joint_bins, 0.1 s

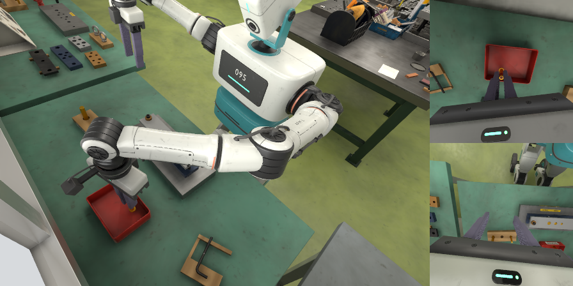R joints 125 62 -88 109 -61 115 -126, 355 -299 218, -1 0 -100, 1 100 0, 70. L joints 103 10 -101 53 -74 91 62, 587 86 66, 0 -1 -100, 34 -94 1, 12. Torso joints 222. Base. Camera 631 392 647, -48 -44 -76, -77 63 12

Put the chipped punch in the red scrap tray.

128 128 128 128 128 128 128 140 128 128 128 128 128 128 128 60 128 128 128 128
